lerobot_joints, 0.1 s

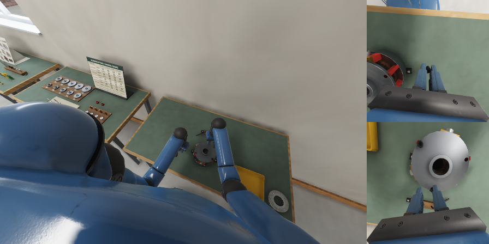R joints -27 21 80 0 -102 1, 511 2 988, 0 -1 -100, -44 90 0, 26. L joints -7 -6 108 0 -102 0, 394 177 950, 0 0 -100, 12 99 0, 12. Torso joints 844. Base. Camera 96 31 1759, 53 23 -82, 40 -92 0
{"right_j1.pos": -26.8, "right_j2.pos": 21.2, "right_j3.pos": 80.4, "right_j4.pos": -0.2, "right_j5.pos": -101.9, "right_j6.pos": 0.7, "right_grip.pos": 28, "left_j1.pos": -7.1, "left_j2.pos": -5.9, "left_j3.pos": 107.9, "left_j4.pos": 0.0, "left_j5.pos": -102.3, "left_j6.pos": 0.0, "left_grip.pos": 13, "t1.pos": 844.0, "forward.pos": 0.0, "left.pos": 0.0, "turn_left.pos": 0.0}

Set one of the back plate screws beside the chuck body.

{"right_j1.pos": -28.0, "right_j2.pos": 22.3, "right_j3.pos": 75.7, "right_j4.pos": 0.0, "right_j5.pos": -97.9, "right_j6.pos": -0.1, "right_grip.pos": 28, "left_j1.pos": -7.1, "left_j2.pos": -6.4, "left_j3.pos": 101.2, "left_j4.pos": -0.1, "left_j5.pos": -94.8, "left_j6.pos": 0.3, "left_grip.pos": 0, "t1.pos": 844.0, "forward.pos": 0.1, "left.pos": 0.1, "turn_left.pos": 0.0}
